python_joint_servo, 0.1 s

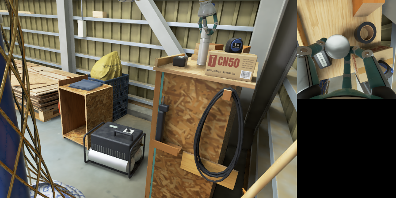R joints 53 11 -30 24 128 34 -108, 735 -575 1209, 33 -20 -92, -58 -81 -3, 35, tips 0 -58 146, 9 5 146, -5 5 145. Torso joints 895. Camera -381 -831 1201, 83 44 -34, 49 -87 8
arm.servo_j([0.934, 0.185, -0.522, 0.413, 2.231, 0.601, -1.884])
arm.gripper.move(0.035)
arm.move_thumb(0.000, -0.058, 0.146)
arm.move_index(0.009, 0.005, 0.146)
arm.move_middle(-0.005, 0.005, 0.145)
torso.move(0.895)

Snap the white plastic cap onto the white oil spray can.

arm.servo_j([0.938, 0.182, -0.523, 0.412, 2.235, 0.598, -1.884])
arm.gripper.move(0.020)
arm.move_thumb(0.000, -0.029, 0.142)
arm.move_index(0.001, -0.013, 0.137)
arm.move_middle(0.004, -0.009, 0.136)
